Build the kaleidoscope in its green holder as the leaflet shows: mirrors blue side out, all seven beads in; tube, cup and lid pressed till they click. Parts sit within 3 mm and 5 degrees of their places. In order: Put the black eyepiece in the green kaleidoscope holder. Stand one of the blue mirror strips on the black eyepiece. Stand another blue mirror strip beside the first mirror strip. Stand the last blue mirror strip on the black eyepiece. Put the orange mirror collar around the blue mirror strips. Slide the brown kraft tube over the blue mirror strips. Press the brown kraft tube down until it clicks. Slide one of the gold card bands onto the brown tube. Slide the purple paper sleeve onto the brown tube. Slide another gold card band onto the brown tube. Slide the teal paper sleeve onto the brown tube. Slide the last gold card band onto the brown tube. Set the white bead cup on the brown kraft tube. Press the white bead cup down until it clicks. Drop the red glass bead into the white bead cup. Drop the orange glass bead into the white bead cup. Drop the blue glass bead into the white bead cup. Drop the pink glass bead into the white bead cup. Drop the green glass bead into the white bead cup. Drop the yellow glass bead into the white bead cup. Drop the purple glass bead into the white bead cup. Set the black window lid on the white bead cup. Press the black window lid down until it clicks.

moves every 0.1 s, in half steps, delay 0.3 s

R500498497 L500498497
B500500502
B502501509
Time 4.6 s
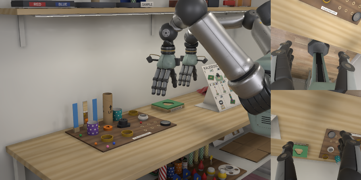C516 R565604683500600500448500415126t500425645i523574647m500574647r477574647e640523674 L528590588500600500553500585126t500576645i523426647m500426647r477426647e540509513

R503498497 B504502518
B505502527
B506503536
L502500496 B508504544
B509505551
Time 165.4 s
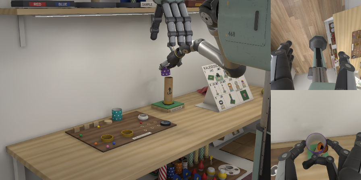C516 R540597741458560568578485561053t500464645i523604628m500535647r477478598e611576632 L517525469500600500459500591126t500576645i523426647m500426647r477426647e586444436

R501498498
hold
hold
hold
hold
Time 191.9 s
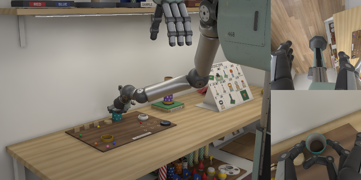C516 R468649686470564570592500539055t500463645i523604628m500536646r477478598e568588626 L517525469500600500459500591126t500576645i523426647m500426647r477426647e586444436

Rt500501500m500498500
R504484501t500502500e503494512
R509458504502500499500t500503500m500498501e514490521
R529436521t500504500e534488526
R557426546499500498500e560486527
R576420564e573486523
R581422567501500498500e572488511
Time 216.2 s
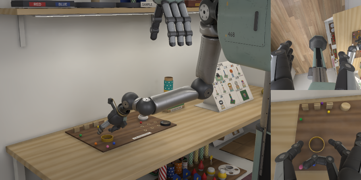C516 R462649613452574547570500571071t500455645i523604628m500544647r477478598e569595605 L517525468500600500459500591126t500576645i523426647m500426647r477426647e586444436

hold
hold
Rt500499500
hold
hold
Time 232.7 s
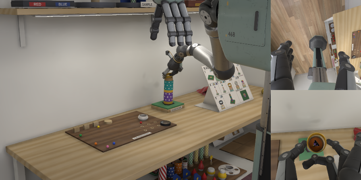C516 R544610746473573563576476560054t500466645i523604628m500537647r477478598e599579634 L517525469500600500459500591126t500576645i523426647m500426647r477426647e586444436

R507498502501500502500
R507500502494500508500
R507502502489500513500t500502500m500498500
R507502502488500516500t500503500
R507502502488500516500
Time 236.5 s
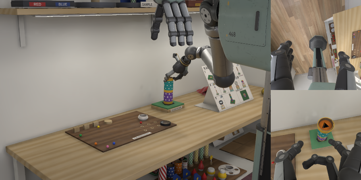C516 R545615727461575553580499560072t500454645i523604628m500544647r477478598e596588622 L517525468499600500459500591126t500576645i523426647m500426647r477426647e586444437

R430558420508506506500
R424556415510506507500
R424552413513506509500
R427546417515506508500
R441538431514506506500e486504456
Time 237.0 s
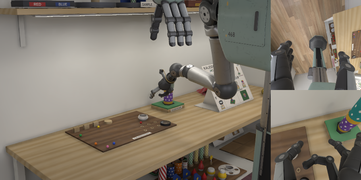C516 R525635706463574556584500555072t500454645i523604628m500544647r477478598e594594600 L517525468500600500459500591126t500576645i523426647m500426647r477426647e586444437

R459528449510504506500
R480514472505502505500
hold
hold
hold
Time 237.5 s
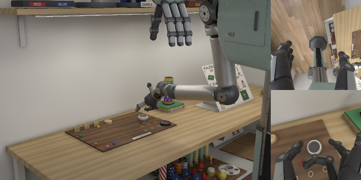C516 R506647686461565566586499551072t500454645i523604628m500544647r477478598e592596586 L517525468500600500459500591126t500576645i523426647m500426647r477426647e586444437

hold
hold
hold
R502514501
R503530503
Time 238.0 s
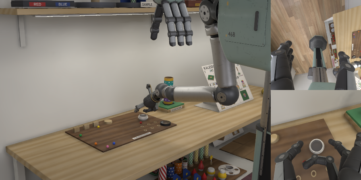C516 R505647685461564566586500551072t500454645i523604628m500544647r477478598e591596585 L517525468500600500459500591126t500576645i523426647m500426647r477426647e586444437

R503536503
R502536501
R502532499
R502526499
R504514499
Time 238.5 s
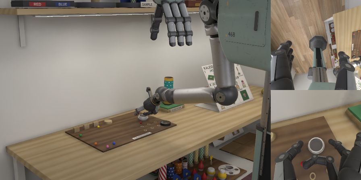C516 R505653686461564566586500551072t500454645i523604628m500544647r477478598e590596586 L517525468500600500459500591126t500576645i523426647m500426647r477426647e586444436

hold
hold
hold
Rt500508500m500493500
hold
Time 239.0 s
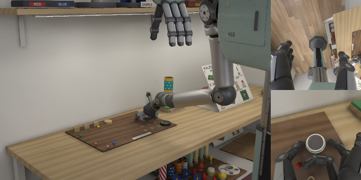C516 R506658686461564566586500551072t500454645i523604628m500544647r477478598e589596586 L517525468500600500459500591126t500576645i523426647m500426647r477426647e586444437

Rm500493500
Rm500494500
Rm500494500
Rm500495500
Rm500495500
Rm500494500
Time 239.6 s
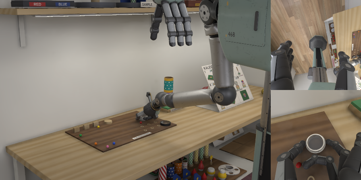C516 R506658686461564566586500551056t500462645i523604628m500536647r477478598e589596586 L517525468500600500459500591126t500576645i523426647m500426647r477426647e586444437

Rt500502499
Rm500493499
Rt500504499m500493499
hold
R502494501t500506500m500493499
R505474503
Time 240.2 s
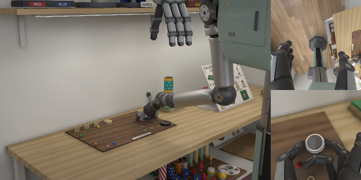C516 R506658686461564566586500551052t500461645i523604628m500531647r477478598e589596586 L517525468500600500459500591126t500576645i523426647m500426647r477426647e586444437

R512450507
R538432523498500499500
R563422540495500497500e547490518
R574418550e551488525
R577420553496500499500e543486527
R580420554495500497500e536488531
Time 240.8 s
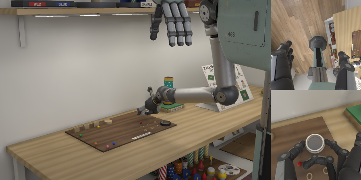C516 R509649688462565566586500551052t500462645i523604628m500531647r477478598e592596586 L517525468500600500459500591126t500576645i523426647m500426647r477426647e586444437

R578418555495500497500e527488538
R578420555495498497500e520488548
R574422558e513486563
R568430570495500497500e507482583
R557438586495500497500
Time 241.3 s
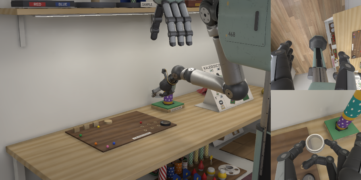C516 R530627703463568563586500550052t500462645i523604628m500531647r477478598e604592594 L517525468500600500459500591126t500576645i523426647m500426647r477426647e586444437

R542448598
R530460600498500499500
R521480581498500499500
R514498556498500499500
R510502526
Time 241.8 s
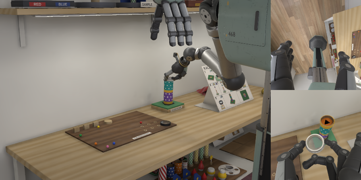C516 R547609724464571561586500551052t500462645i523604628m500532647r477478598e605586617 L517525469500600500459500591126t500576645i523426647m500426647r477426647e586444436

R505498505
hold
hold
hold
hold
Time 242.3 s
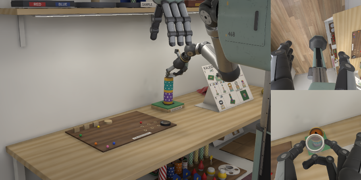C516 R550608738465572560586500551052t500462645i523604628m500532647r477478598e604581629 L517525469500600500459500591126t500576645i523426647m500426647r477426647e586444436

hold
hold
hold
hold
R496498514497500497500
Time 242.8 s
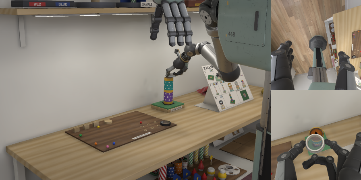C516 R550608738465572560586500551052t500462645i523604628m500532647r477478598e604581629 L517525469500600500459500591126t500576645i523426647m500426647r477426647e586444436

R490498530492500494500
R486498537490500494500
R485502535490500494500
R491506526492500494500
R496508516495500495500
R501508504
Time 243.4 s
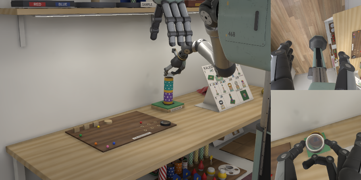C516 R547608744468577556586500551052t500462645i523604628m500532647r477478598e601577637 L517525469500600500459500591126t500576645i523426647m500426647r477426647e586444437

R502508499
R501506502
R499502504501500502500
R501500502507500504500
R504502499513500509500
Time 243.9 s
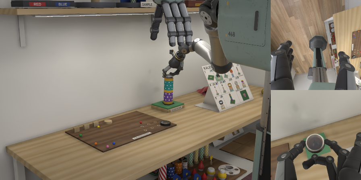C516 R545611747470579553586499551052t500462645i523604628m500531647r477478598e598574642 L517525468500600500459500591126t500576645i523426647m500426647r477426647e586444436

R505504495515500510500
R505504495515500510500
R505504495515500508500e520516467
R503504497512500507500
R503504497510500506500
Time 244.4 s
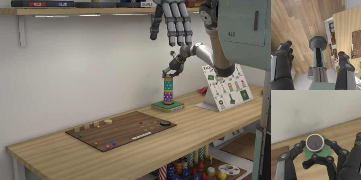C516 R545612747465572560586499551052t500462645i523604628m500532647r477478598e600577637 L517525469500600500459500591126t500576645i523426647m500426647r477426647e586444436

R503506497505500505500
R504504499503500503500
hold
R502502499
hold
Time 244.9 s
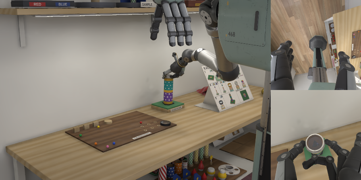C516 R546613747462565566586500551052t500462645i523604628m500531647r477478598e603580630 L517525468500600500459500591126t500576645i523426647m500426647r477426647e586444437

hold
Rt500490500m500506501
Rt500488500m500507501
Rt500488500
Rm500506500
Rt500499499m500504499
Rt500502500m500504499
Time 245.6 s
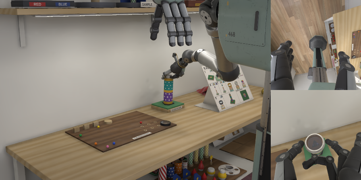C516 R546614747462565566586500551063t500455645i523604628m500536648r477478598e603580630 L517525469500600500459500591126t500576645i523426647m500426647r477426647e586444437

Rt500503500m500504499
Rt500503500m500504499
Rt500502500
hold
hold
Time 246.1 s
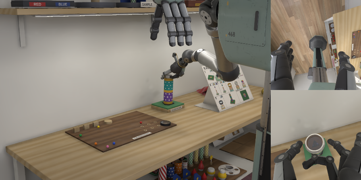C516 R546614747462565566586500551072t500452645i523604628m500542647r477478598e603580630 L517525468500600500459500591126t500576645i523426647m500426647r477426647e586444436

R504472499
R501448502
R488450524497500505500
R473464551494500510500
R463482569493500510500
R461494575493500512500
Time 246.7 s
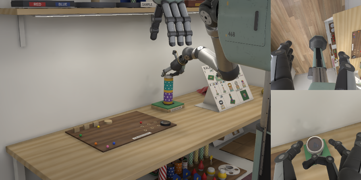C516 R545608747462565566586499551073t500454645i523604628m500544647r477478598e603580631 L517525469500600500459500591126t500576645i523426647m500426647r477426647e586444436

R468514565495500512500
R475530551496500509500
R489548528
R502560508
R506562498
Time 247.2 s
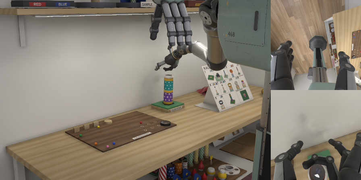C516 R535605765455564562585512551073t500454645i523604628m500544647r477478598e592570648 L517525469500600500459500591126t500576645i523426647m500426647r477426647e586444436

R503550497
R502536499
R502522499
hold
hold
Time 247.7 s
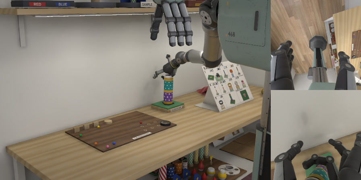C516 R534620768453564562585513551073t500454645i523604628m500544647r477478598e587568651 L517525468500600500459500591126t500576645i523426647m500426647r477426647e586444436

hold
hold
hold
hold
hold
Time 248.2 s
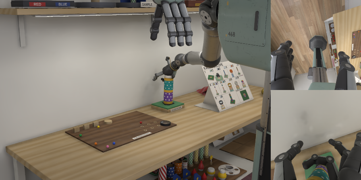C516 R533623768454564561585513550073t500454645i523604628m500544647r477478598e586568651 L517525468500600500459500591126t500576645i523426647m500426647r477426647e586444436

R506516498
R506528498
R508536498502500501500
R509542502504500499500
R507542504508500498500
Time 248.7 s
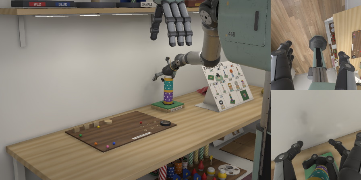C516 R533623768454565561585513550073t500454645i523604628m500544647r477478598e585568651 L517525468500600500459500591126t500576645i523426647m500426647r477426647e586444436

R507542504
R505542503505498511500
R503542503501498518500
R505538503506500513500
R505534503512500505500
